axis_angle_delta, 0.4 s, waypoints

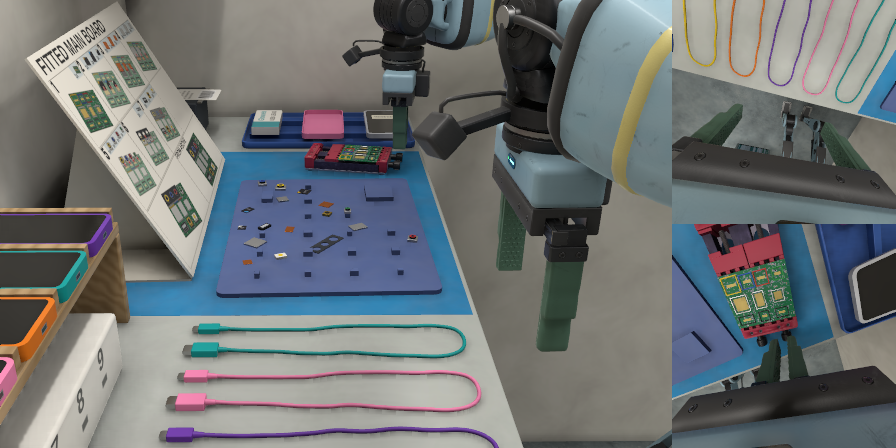R 422 -452 45, -1 -1 -100, -22 -97 1, 11. L 404 226 142, 0 0 -100, 0 -100 0, 110. Base. Camera 572 722 426, -3 -91 -41, -100 4 0

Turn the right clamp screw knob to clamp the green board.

right position: 0.0 -0.2 -1.4; gripper: 0.0
left position: 0.0 0.0 0.0
